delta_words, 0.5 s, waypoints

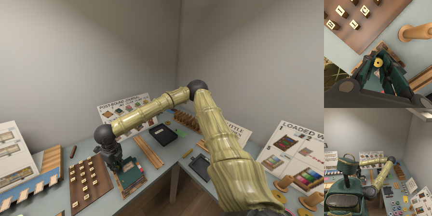R -241 555 342, -1 100 0, 38 0 92, 20. Base. Head -29 30. Camera 633, 0 50 87, 100 0 0

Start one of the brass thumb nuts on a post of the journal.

R right 0 tipnear 1 cw 57 close 5 B500500500
